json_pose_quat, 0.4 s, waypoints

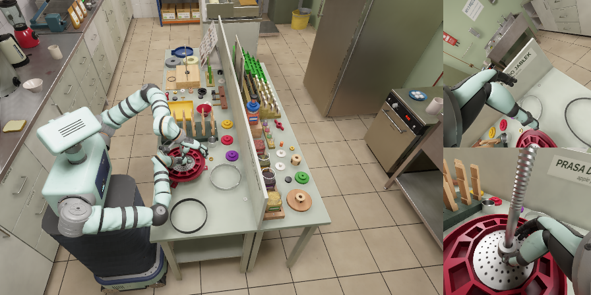R 431 215 97, 0 53 -85, 100 0 1, 45, tips 13 11 104, 18 68 105, 3 68 105. L 510 -13 395, 0 0 -100, -100 0 0, 81, tips 13 10 103, 18 -89 104, 3 -90 105. Base. Camera 551 -718 1221, 7 67 -74, 99 -10 0
{"right": {"position": [0.431, 0.215, 0.097], "rotation": [0.193, -0.678, -0.682, -0.196], "gripper": 0.045, "thumb": [0.013, 0.011, 0.104], "index": [0.018, 0.068, 0.105], "middle": [0.003, 0.068, 0.105]}, "left": {"position": [0.510, -0.013, 0.395], "rotation": [0.001, 0.707, -0.707, 0.000], "gripper": 0.081, "thumb": [0.013, 0.010, 0.103], "index": [0.018, -0.089, 0.104], "middle": [0.003, -0.090, 0.105]}, "base": [0.000, 0.000, 0.000]}

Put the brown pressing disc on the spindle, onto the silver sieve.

{"right": {"position": [0.443, 0.084, 0.174], "rotation": [0.180, -0.664, -0.704, -0.176], "gripper": 0.047, "thumb": [0.013, 0.009, 0.104], "index": [0.018, 0.069, 0.105], "middle": [0.003, 0.070, 0.105]}, "left": {"position": [0.510, -0.014, 0.395], "rotation": [0.000, 0.707, -0.707, 0.000]}}
